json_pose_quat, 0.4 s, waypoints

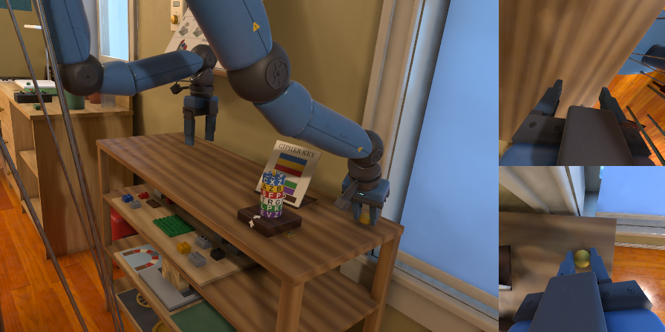R 675 -230 24, 48 13 -87, 26 -97 0, 31. L 470 215 132, 0 0 -100, -97 -25 0, 72. Base. Camera -98 -678 399, 62 72 -31, 77 -63 8
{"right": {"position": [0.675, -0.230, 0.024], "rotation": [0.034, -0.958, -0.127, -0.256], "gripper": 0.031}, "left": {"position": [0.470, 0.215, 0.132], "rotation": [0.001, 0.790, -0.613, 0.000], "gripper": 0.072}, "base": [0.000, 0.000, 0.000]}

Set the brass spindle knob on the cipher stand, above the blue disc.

{"right": {"position": [0.568, -0.169, 0.112], "rotation": [0.079, -0.916, -0.323, -0.225], "gripper": 0.000}, "left": {"rotation": [0.000, 0.790, -0.613, -0.001]}}
